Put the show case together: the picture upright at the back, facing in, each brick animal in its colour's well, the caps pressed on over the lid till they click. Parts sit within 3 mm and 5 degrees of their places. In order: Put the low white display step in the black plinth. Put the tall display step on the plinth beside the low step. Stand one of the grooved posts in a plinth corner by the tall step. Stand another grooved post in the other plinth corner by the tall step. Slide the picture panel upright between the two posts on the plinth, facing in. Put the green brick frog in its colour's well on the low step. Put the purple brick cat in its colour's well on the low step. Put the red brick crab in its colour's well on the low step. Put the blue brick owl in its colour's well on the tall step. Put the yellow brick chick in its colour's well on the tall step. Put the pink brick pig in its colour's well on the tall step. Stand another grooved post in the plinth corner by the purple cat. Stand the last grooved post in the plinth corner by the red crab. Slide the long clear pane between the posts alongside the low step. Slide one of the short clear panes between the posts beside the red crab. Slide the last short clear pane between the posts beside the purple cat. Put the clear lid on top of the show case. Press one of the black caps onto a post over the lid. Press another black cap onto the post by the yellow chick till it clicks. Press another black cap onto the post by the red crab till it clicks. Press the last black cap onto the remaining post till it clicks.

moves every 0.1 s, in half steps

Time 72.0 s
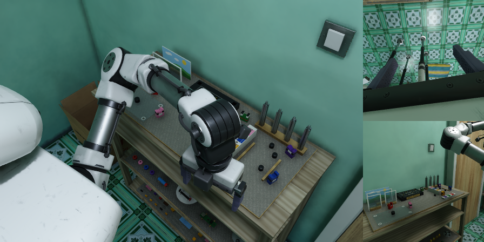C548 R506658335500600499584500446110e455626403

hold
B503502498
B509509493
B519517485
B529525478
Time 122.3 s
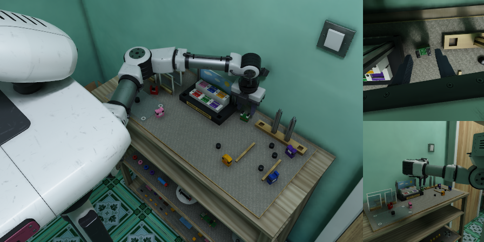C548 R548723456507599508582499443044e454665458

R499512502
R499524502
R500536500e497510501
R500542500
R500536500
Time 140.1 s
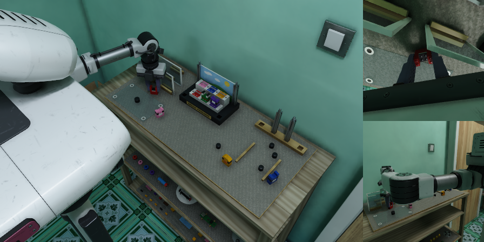C548 R457731495501600499598499482031e384671444

R516430495500506500500
R525408491500510500500e519452511
R534394492500512500500e527442513
R541396488500514500500e532444513
R550418484500518500500e539460517
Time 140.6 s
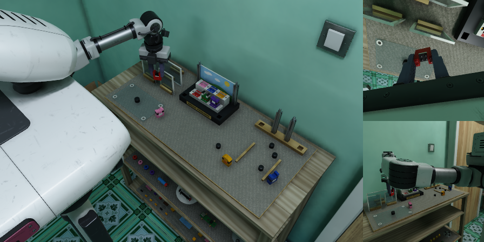C548 R464707494501600499597499474031e389659446

R563444482500524500500e544472520
R587476475498532499500e560488529
R609502469500538500500e573498534
R614530468500542500500e577514534
R609550469500540500500e579520531
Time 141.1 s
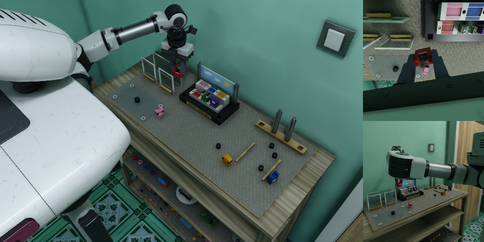C548 R487702487500600499585499447031e405657453

R590558475500534500500
R571558480501526498500
R541548488501514498500
R516534495
R503518499
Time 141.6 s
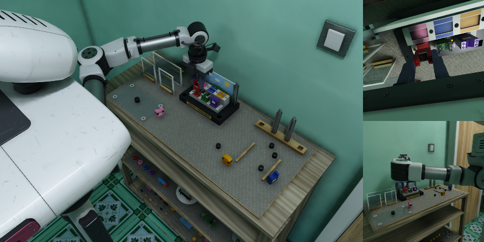C548 R503715483500600499573499431031e417663458

R498506499500500500500
hold
hold
R499510502497500501500
R499520502
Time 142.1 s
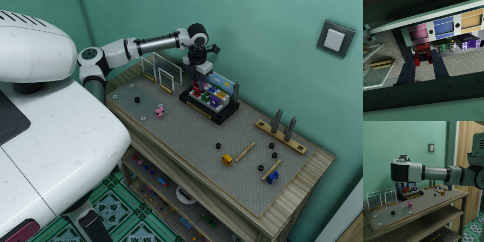C548 R502716483500600499573499431031e417664458

R500526500
R500522500
R500518500
R500514500e500498500
R500508500e500496500
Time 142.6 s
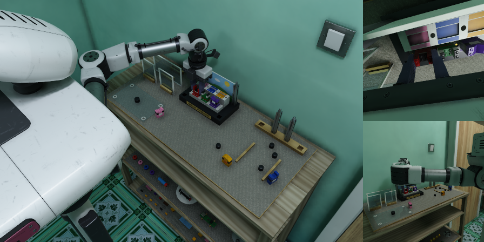C548 R503722483500600498573498431031e417667458

hold
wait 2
R500504500500500500510
R500504500500500500506
hold
hold
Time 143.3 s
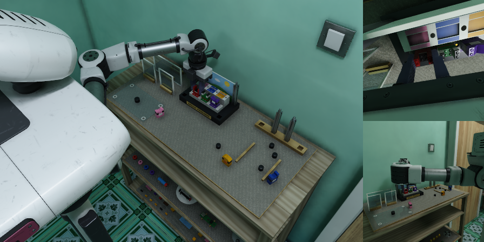C548 R502722483500600498573499431039e417666458

hold
hold
hold
hold
R500482500
R501462498500502500500
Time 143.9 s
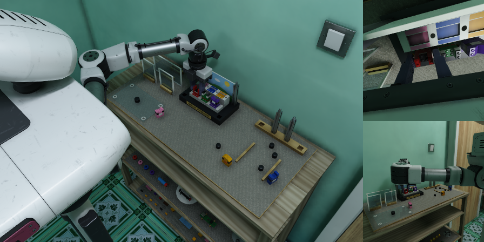C548 R502722483500600498573499431037e417666458

R504448493500504500500
R511446481500510500500
R529464452500526500500e520478502
R548486426500542500507e532488504
R560502405500552500500e544498507
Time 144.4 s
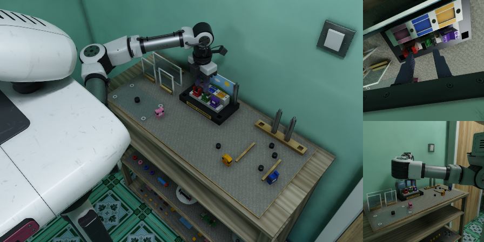C548 R508711474500600498559499419037e421661458

R564508398500556500500e553502507
R567508393500558500500e565504507
R567508393500558500500e571508505
R567508393500558500500e577506502
R566508395498556499500e582504498
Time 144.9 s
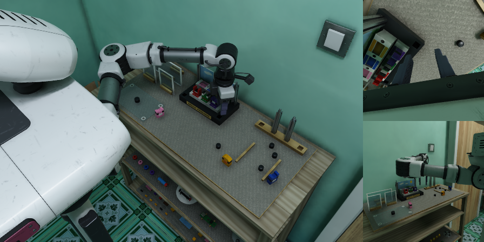C548 R525713446499600499511499401044e437662459

R567508393498556499500e586504493
R567508393500558500500e591506489
R567508393500558500500e595502482
R566508395498558499500e596502476
R566508395498558499500
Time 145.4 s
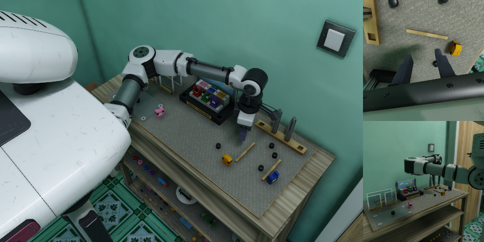C548 R542715419499600499460499408044e462663456

R566506395498558499500
R566508395500556500500e598506456
R564508398501554498500e591502452
R554514411499546497500e576506455
R541522431498536499500e558512462
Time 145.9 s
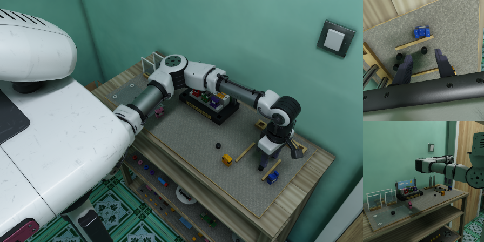C548 R559717392499600499421499438044e486664444

R524526461500522500500
R512524484
R504516497
R500506500498500499500
hold
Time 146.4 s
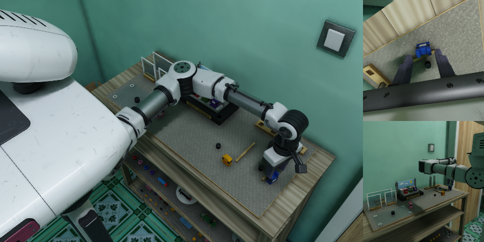C548 R562722387499600499416499446044e491667441

hold
R499514502
R499528502
R499540502
R500544500
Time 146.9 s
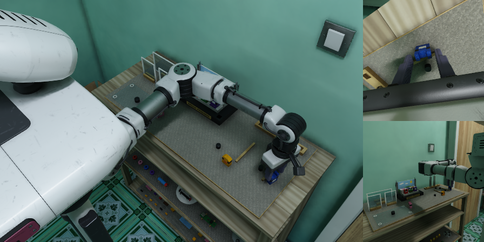C548 R562727387499600499416498446044e490670441

R500538500
R500526500e500508500
R500512500e500498500
hold
hold
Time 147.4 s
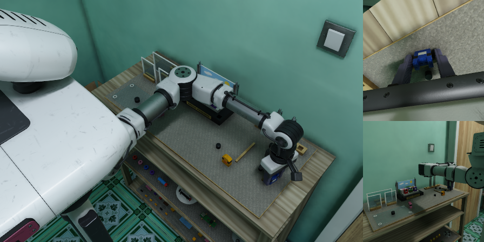C548 R562733387499600499416498446044e490672441

R502500501500500500460
R500498500500500500460
R500498500500500500460
hold
R500500500500500500464
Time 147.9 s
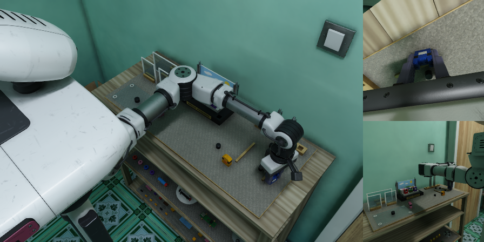C548 R562733387499600499416498446031e490672441

hold
hold
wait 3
R498484503
R497466510500496500500
R486450533500482500500
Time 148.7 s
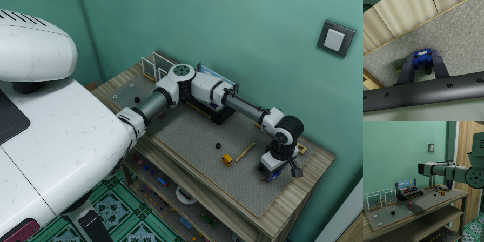C548 R561728389499600499417499444031e490671442

R472446558500468500500
R459452585500454500500e434470541
R453464600500444500500e424474542
R449472607499440502500e415482542
R448474609499440502500e416484535
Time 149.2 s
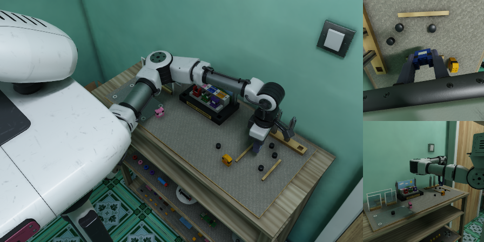C548 R550718412499600498450498413031e472665452

R448474609502440501500
R448474609502440501500
R448474609500440500500
R447474610500440500500e423482514
R447474610500440500500e428480510
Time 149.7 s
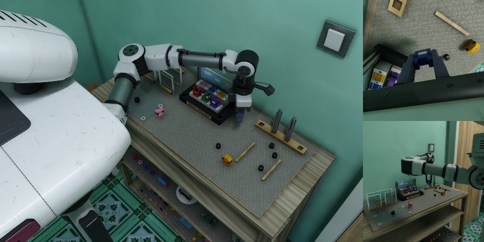C548 R537711441500600498503498400031e451662458

R448474609502440501500e437482506
R448478609500440500500e442490504
R450482610500440500500e451492502
R449492611500440500500e456494501
R449504607502442501500e463498500
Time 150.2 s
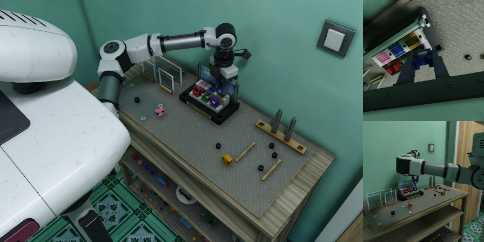C548 R523707470500600498555498416031e436659459

R456520590502450501500e468508500
R466532568500462500500e477512501
R483534539500480500500
R494528515502492501500
R499516502
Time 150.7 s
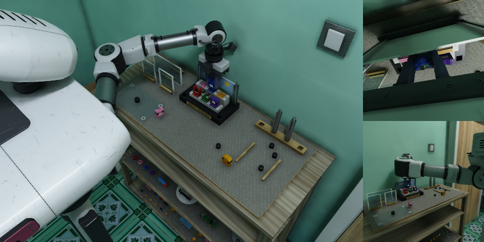C548 R517714482500600499573499431031e431662459

R500506500
hold
hold
R500508500498500499500
R500514500
R500516500
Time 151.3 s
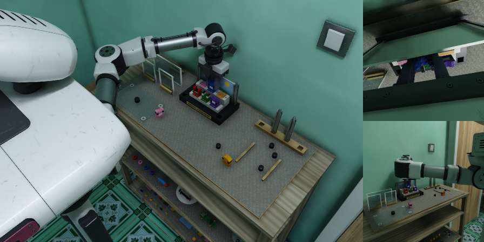C548 R517716482500600498573498431031e431663459

R500514500501500498500
hold
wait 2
R500502500500500500510
R500502500500500500505
hold
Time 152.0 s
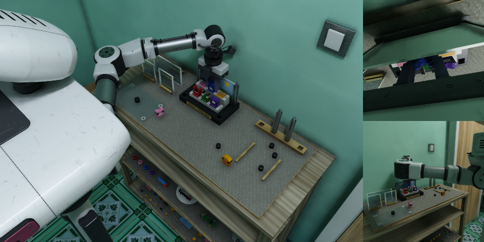C548 R517717482501600499573498431031e430664459

hold
hold
hold
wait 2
R501480498
R501458498
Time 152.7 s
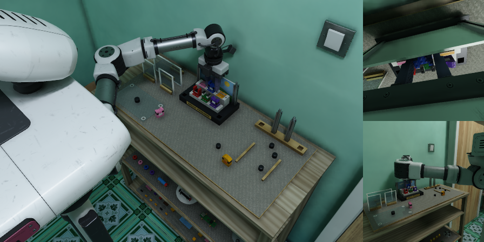C548 R517715482501600498573498431036e430664459

R502440492500506500500
R503438479500514500500e506464497
R506458444500534500500e497472496
R510488409499556502492
R513512386499570502500
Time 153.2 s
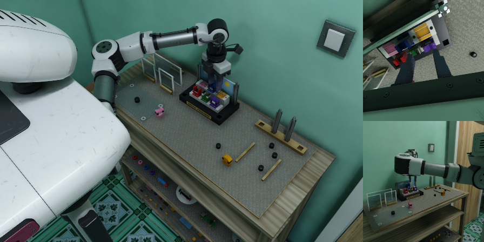C548 R519705468500600498549498413036e430658459

R515522375500576500500
R514528373500578500500e517516503
R514528373500578500500e524512502
R516530374499578502500e537516503
R516532374497578501500e547520501
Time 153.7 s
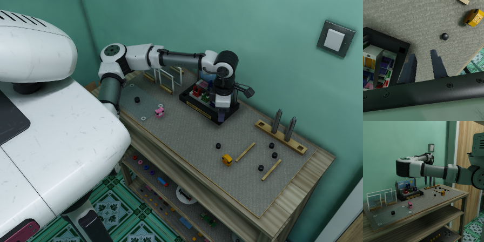C548 R522711438500600499488499401028e436662459

R516530374497578501500e555522501
R514530377500576500500e561518497
R513530390500568500500e566516493
R510532409500556500500e557520493
R506530444498534499500e535518494
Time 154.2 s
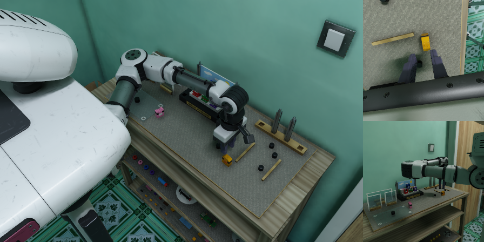C548 R526720407499600500428499430028e452667458

R503528474498514499500
R501518494
hold
hold
hold
R500510500
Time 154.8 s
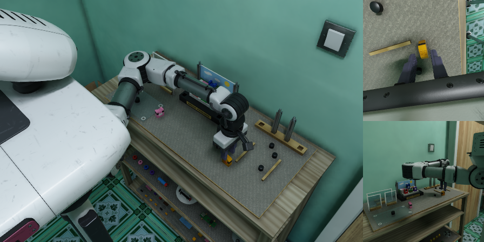C548 R526723405499600499427499432028e453669458

R500522500
R499536502
R499542502
R500534500
R500522500
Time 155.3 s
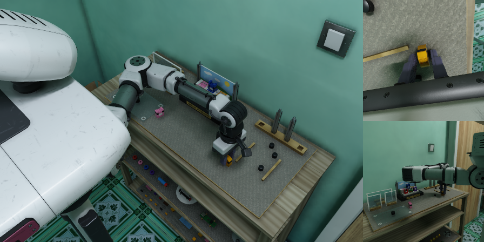C548 R526732405499600499427499432028e453674458

R500510500
hold
hold
R500500500502500501472
hold
hold
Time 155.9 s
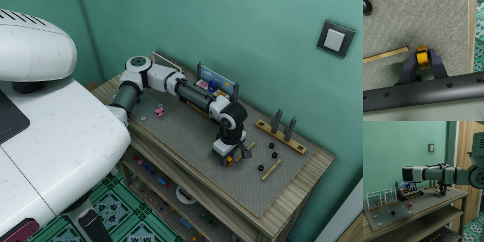C548 R526733405499600499427499432028e454674458

hold
hold
hold
hold
hold
R501484503
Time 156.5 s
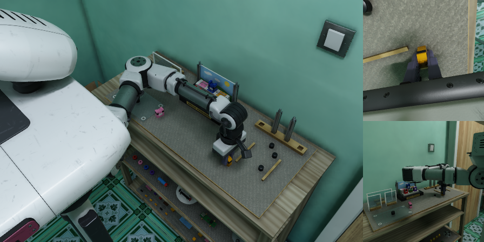C548 R526733405499600499427499432016e454674458

R501468510e494478503
R499454534e481472505
R499446559
R501448585498498499500
R500454603500496500500
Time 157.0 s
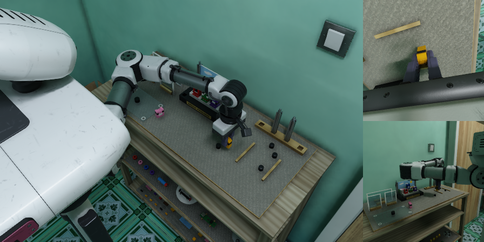C548 R526720420499600499427499431016e447669459

R498458611500496500500e455476502
R498458611500496500500
R499460612
R501460613500498500500
R499466612502496501500e491482500
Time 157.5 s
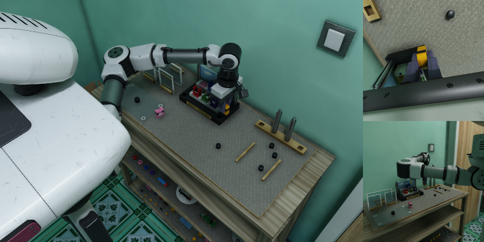C548 R526711446499600498429498430016e438664459

R499470612e494478499
R499482607503496499500
R498496598
R499516571
R501534544
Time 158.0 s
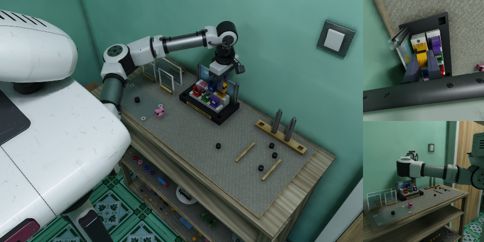C548 R525708472499600498431498428016e438663459

R503538520
R502530505
R500516500
hold
hold
hold
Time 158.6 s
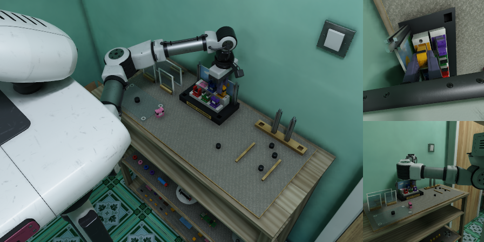C548 R526714474499600499431499428016e438666460

R501508498500498500500
R501516498e500498500
R500518500501498503500
R498514499
R500508500500498500500
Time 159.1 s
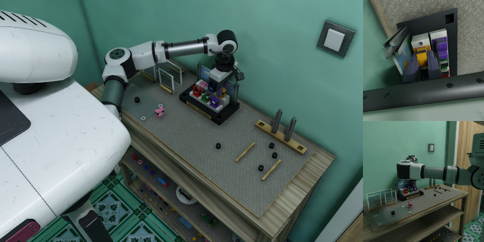C548 R526717474498600499432498427016e439666460

R500504500
hold
hold
R500502500500502500510
R500502500500502500505
R500502500500500500500
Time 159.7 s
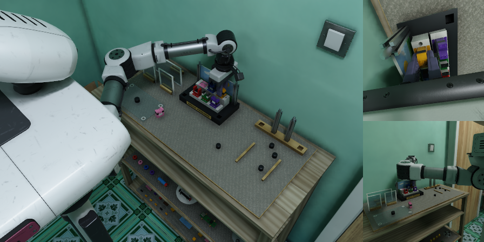C548 R526717474499600499432499427016e438667460

hold
hold
hold
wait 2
R500482500
R500458500
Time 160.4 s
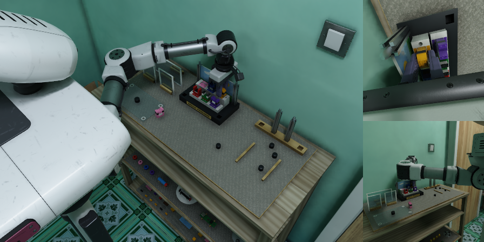C548 R526717474499600499432499427021e438666460

R500430500
R498418499500498500500
R484434496500490500500e490464497
R463464493500478500500e463476497
R431500489500458500500e432496499
